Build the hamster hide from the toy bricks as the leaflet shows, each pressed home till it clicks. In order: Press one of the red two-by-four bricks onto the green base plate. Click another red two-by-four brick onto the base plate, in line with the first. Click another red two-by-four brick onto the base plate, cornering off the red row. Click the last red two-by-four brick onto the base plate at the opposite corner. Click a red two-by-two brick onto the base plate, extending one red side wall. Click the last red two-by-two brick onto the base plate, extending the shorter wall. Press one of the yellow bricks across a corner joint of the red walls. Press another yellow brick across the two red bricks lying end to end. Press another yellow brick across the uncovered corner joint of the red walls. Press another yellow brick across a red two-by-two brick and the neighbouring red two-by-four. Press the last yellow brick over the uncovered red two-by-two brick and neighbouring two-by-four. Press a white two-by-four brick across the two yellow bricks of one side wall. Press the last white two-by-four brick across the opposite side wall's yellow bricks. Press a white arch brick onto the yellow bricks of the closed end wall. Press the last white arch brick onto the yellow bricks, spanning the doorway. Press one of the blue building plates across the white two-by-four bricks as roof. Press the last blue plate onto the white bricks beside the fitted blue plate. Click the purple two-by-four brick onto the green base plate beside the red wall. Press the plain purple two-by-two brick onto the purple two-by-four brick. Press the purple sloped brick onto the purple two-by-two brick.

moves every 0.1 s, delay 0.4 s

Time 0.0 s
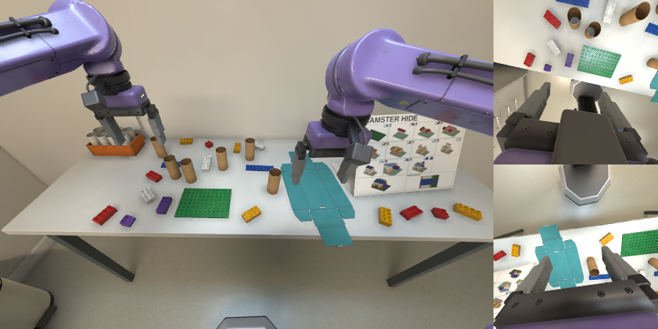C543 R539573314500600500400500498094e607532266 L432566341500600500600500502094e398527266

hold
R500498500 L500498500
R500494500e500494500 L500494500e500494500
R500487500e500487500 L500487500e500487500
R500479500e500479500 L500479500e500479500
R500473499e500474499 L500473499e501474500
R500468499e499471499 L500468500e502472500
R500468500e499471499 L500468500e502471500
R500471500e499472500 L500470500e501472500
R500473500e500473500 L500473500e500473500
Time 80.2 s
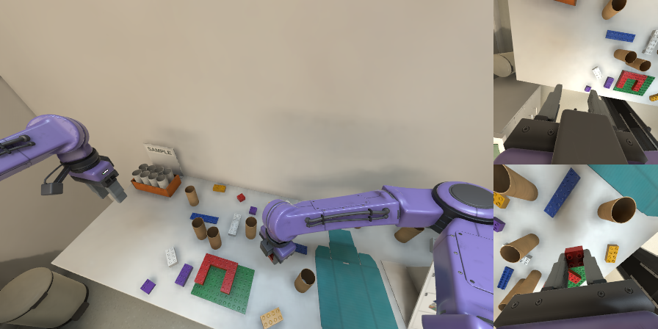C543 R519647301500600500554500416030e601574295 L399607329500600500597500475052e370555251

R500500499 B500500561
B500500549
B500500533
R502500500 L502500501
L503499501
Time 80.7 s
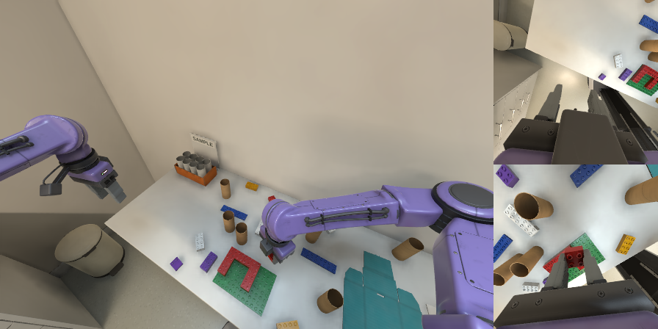C543 R520647301500600500553500416030e602574295 L399608328500600500597500475052e371555250

hold
hold
hold
hold
hold
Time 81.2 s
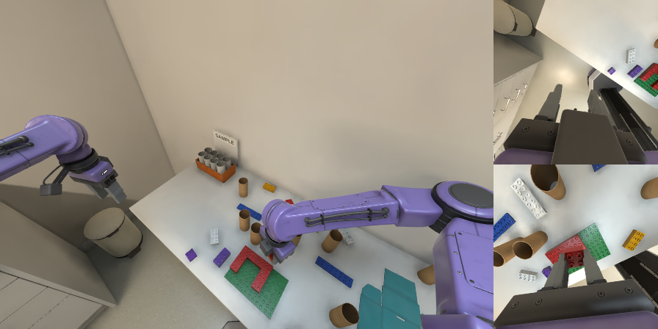C543 R520647301500600500553500415030e602574295 L400608328500600500597500475052e371555250

hold
hold
R495502499500499500500
R488504498500497500500
R475508495500493500500
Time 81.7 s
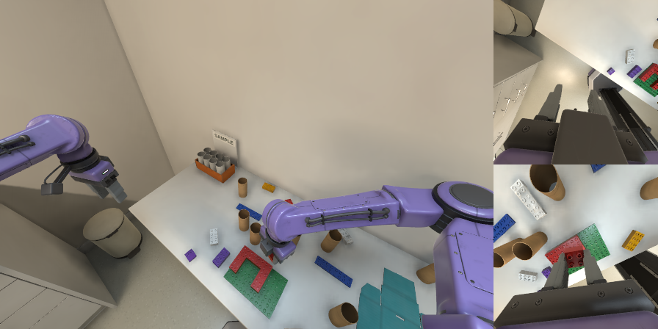C543 R520647301500600500553500416030e602574295 L400607329500600500597500475052e371555250

R464512493500489500500e465510520
R452518491500486500500e452515524
R445523490500485501500e444520523 Le499502500
R443528490500484501500e442522519
R446532489500485501500e444526513
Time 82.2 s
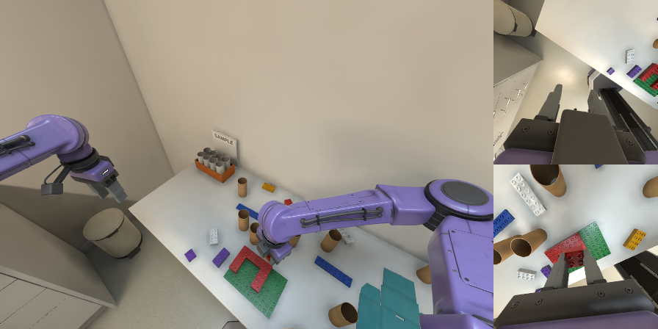C543 R516648300500600500556500417030e598574297 L400607329500600500597500475052e370555250

R453534491501487501500e451529507
R462533492501489501500
R473527495501492501500
R484520497500495501500
R492511499
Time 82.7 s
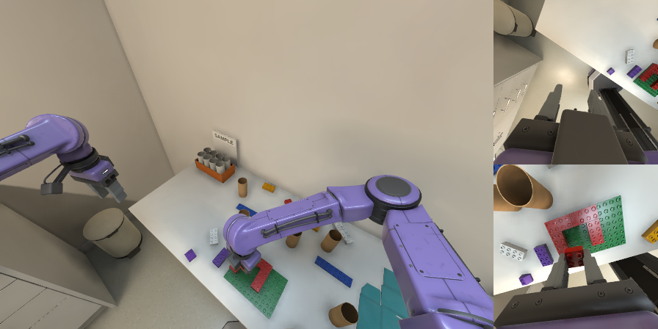C543 R495658296501600499573499431030e575582306 L400607329500600500597500475052e370555250

hold
hold
hold
hold
hold
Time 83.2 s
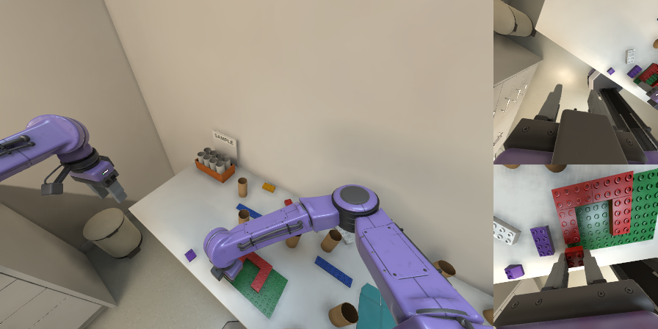C543 R483669294500600500580500440030e563590307 L400607329500600500597500475052e370555250

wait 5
R500509500
R500517501500499500500
R501520501e499515497
R501516502
R501509501
R501505501
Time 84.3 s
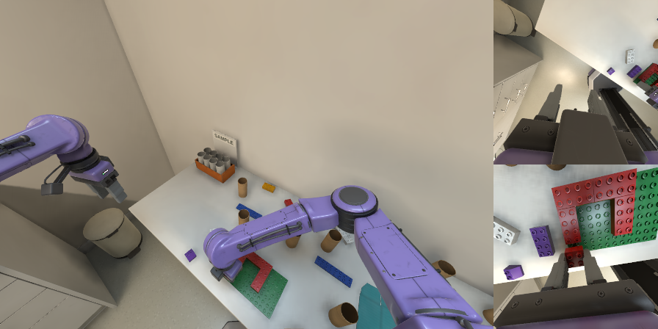C543 R483671294500600500580500440030e563591307 L400607329500600500597500475052e370555250

R501503500
R500504500
R500506500
R500508500
R500511500
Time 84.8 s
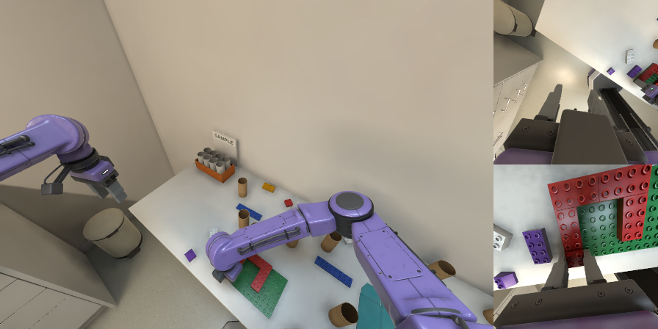C543 R483676295500600500580500441030e562595306 L400607329500600500597500475052e370555250

R500513500
R500512500500500500500
R500511500
R500507500
R500503500
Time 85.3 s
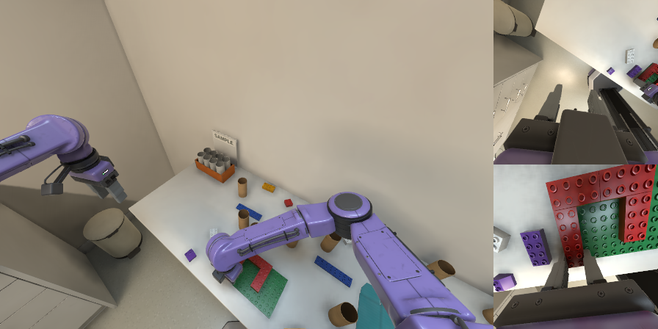C543 R483678295500600500580500440030e562596306 L400607329500600500597500475052e370555251

R500502500
hold
hold
hold
R501501500500500500521
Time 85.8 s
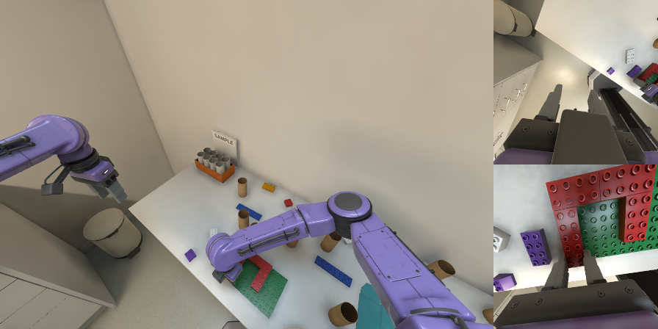C543 R483678295500600500580500440030e562595306 L400607329500600500597500475052e370555250

R501499500
R502494502500502500500e504499500
R503488505500504500500e506495501
R507478512500509500500e511488502
R510468520500515500500e514480503
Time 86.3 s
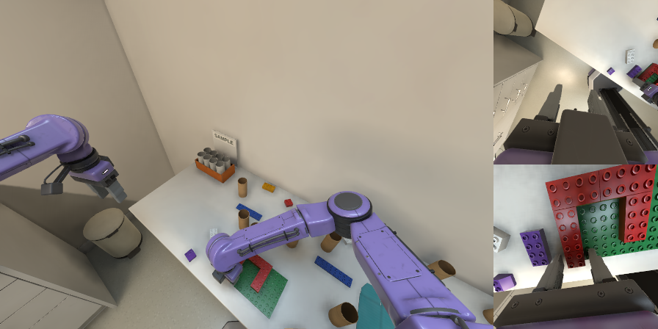C543 R483678295500600500580500440051e562595306 L400607329500600500597500475052e370555250

R516460529500522500500
R521457536500528500500
R525458542500532500500
R528462545500535500500e528472497
R530469547500536500500e527479496
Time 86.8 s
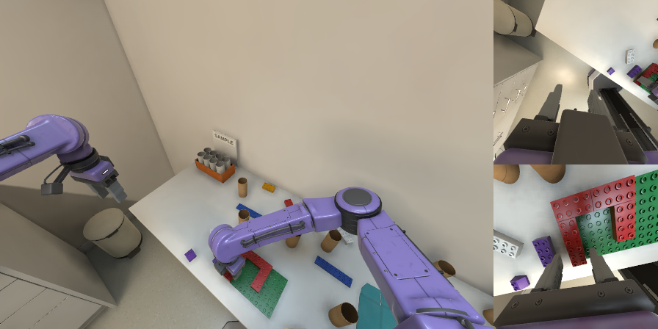C543 R486670299500600500573500431051e565592306 L400607329500600500597500475052e370555250

R531476547500536500500e525484494
R533485547500536500500e521485494
R534491547500536500500e519489494
R536497546500536500500e518495494
R537500546500536500500e517499494
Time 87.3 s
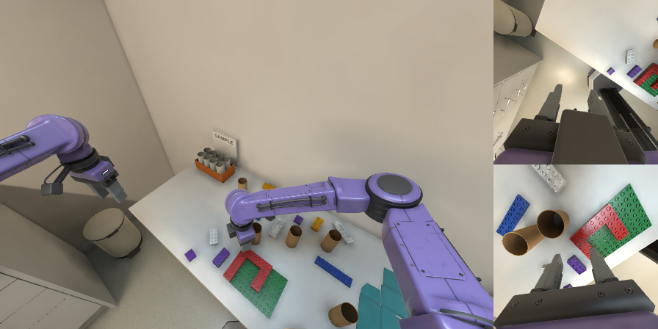C543 R496655315499600500537500407051e577579306 L400607329500600500597500475052e370555250

R539505545500536500500
R540508545500536500500
R541512544500536500500
R542515543500536499500e507506497
R544519542500536499500e505509498
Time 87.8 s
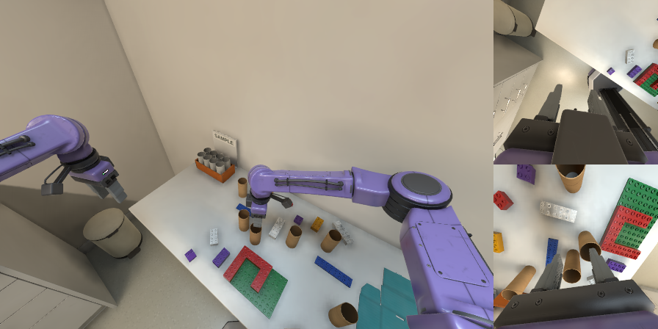C543 R512651337499600500479500402051e586575303 L400608329500600500597500475052e370555250

R545521541500536500500e503511500
R545524540500536500500e500514500
R544525538501535500500 Le501498500
R541527533501532500500
R536524528501527500500
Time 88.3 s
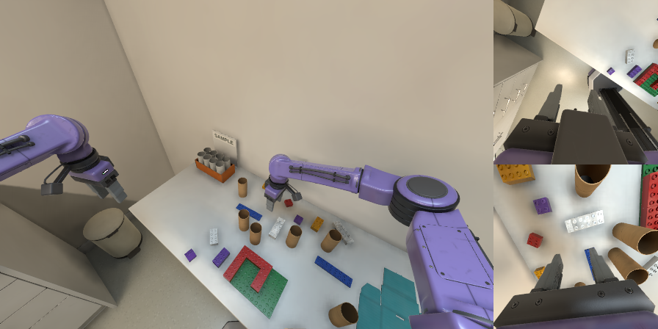C543 R530657355500600500432500427051e589577302 L400607329500600500597500475052e370555250

R527521520501519500500
R517515513501513499500
R508509507
R503503503
R501500501500500500500
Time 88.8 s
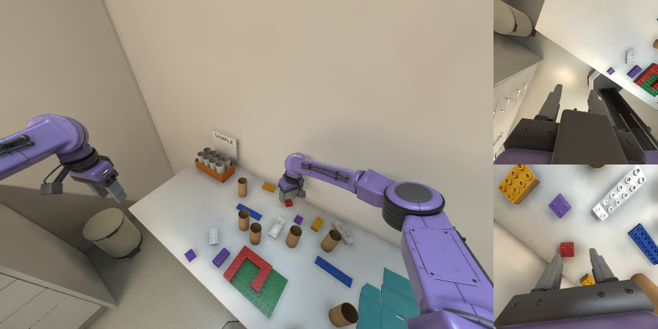C543 R548667370499600500406499466051e588582302 L400607328500600500597500475052e370555250

hold
hold
hold
hold
R499505499500501500500
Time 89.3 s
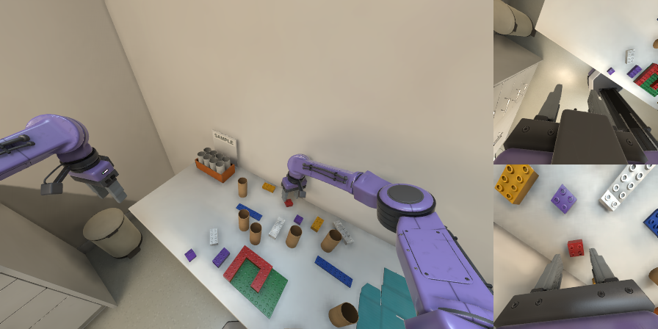C543 R551670373500600500403500474051e586585303 L400607329500600500597500475052e371555250

R499510499
R499518499500502500500
R499522499e495513499
R499521499e495515500
R500516500
R500509500
hold
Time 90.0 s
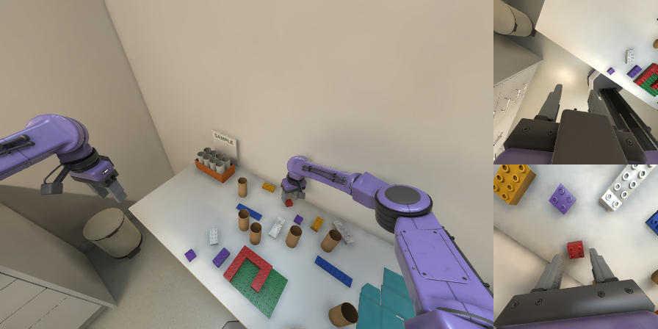C543 R551673372500600500403500475051e585586303 L400607329500600500597500475052e370555250

hold
R500500500
hold
R501500500500500500469
hold
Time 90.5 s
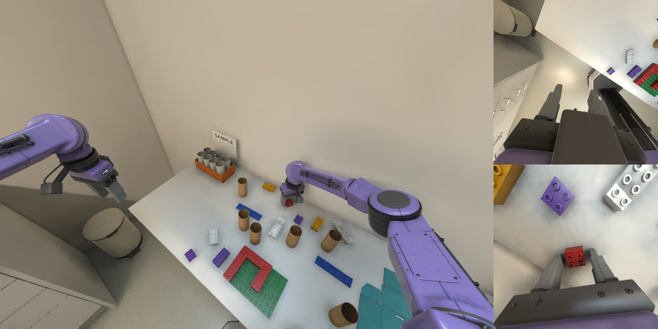C543 R550679372500600500403500476051e584590303 L400607328500600500597500475052e370555250

hold
hold
R500499500
R498495497500498500500
R496490493500496500500
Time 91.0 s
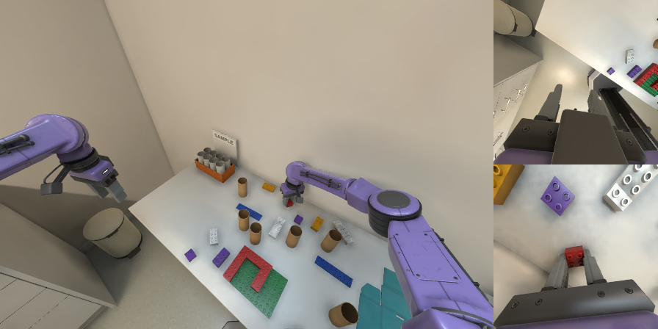C543 R551679372500600500403500476030e584590303 L400607329500600500597500475052e371555250

R492483485500490500500
R489477476500484500500
R483472466500476500500
R479471458499471500500e526481489
R475474452499466500500
R474477449499464500500
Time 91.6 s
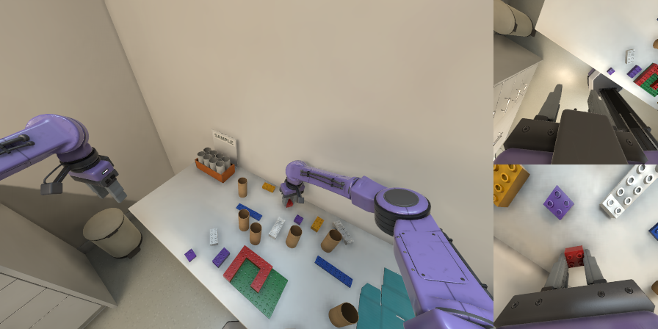C543 R549675369500600500405500469030e586588302 L400607328500600500597500475052e371555250

R473479448499463500500
R473480447499463500500e512490493
R473480447499463500500e511492493
R473479447499463500500e506493496
R473480447499463500500e502492498
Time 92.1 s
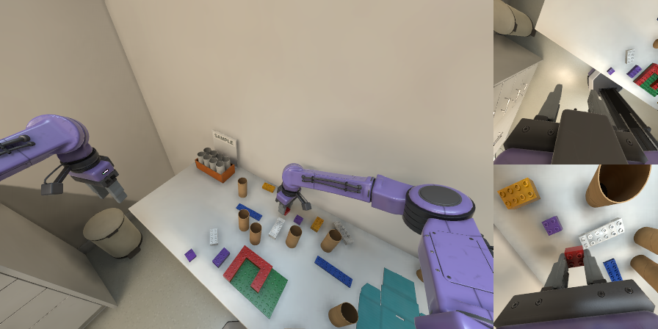C543 R539665351500600501428501431030e596580298 L400607329500600500597500475052e370555250

R473481447500463500500e501492499
R473485447500463500500e496494502
R473489447500463500500e494496504
R473497447499463500500e487501508
R473505447499463500500e483508510
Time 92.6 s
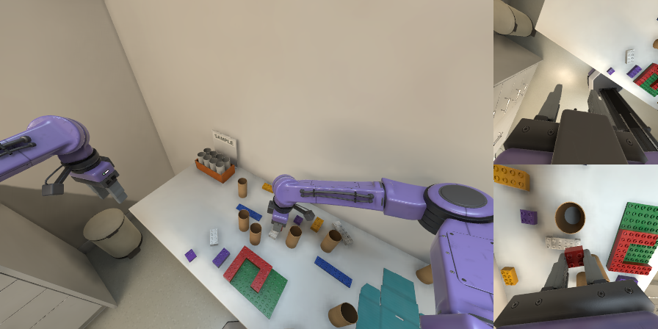C543 R528656329500600500474500404030e601576295 L400608329500600500597500475052e370555250

R473512448499463500500e480512512
R473518448500464500500e475516514
R474522449500464500500e470518514
R475526450500466500500e467524513
R477528455500469500500
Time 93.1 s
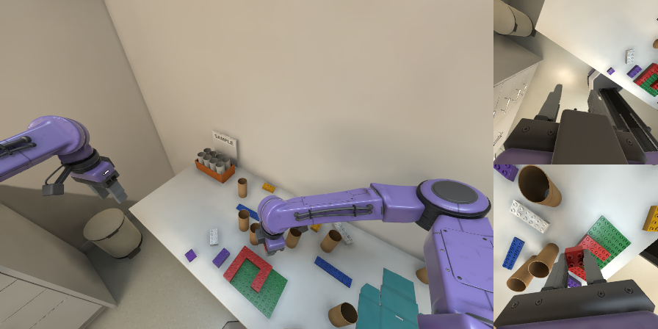C543 R516654307500600500528500404030e597575297 L400608329500600500597500475052e370555250

R481528463500474501500
R486523473500481501500
R492517483499488501500
R496508492500494500500
R499504497
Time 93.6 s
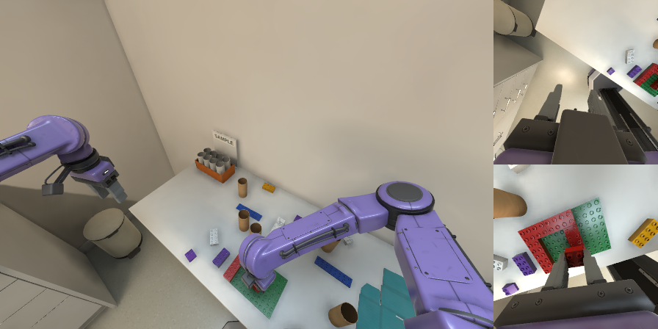C543 R505664286501600500571500429030e585583303 L400608329500600500597500475052e370555250

hold
hold
hold
hold
hold
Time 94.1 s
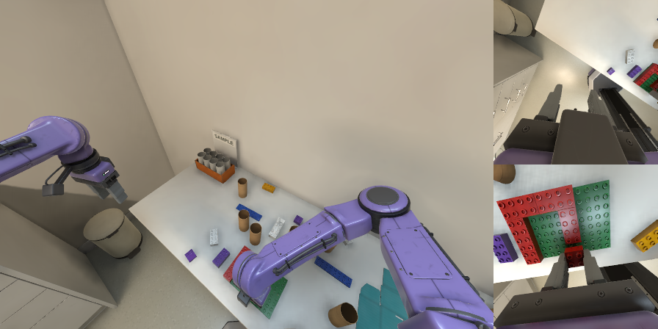C543 R502670280500600500580500441030e578589305 L400608329500600500597500475052e370555250

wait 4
R500509500
R500518500e499515498
R500521500
R501516500
R501508501
R501505500
R500503500
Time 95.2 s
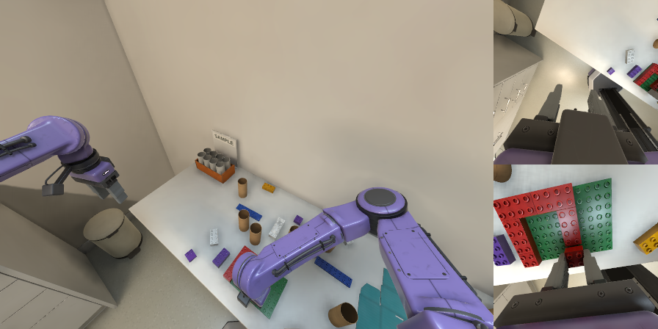C543 R502673280500600500580500440030e578590305 L400608329500600500597500475052e370555250

R500504500
R500505500
R500508500
R500510500
R500512500
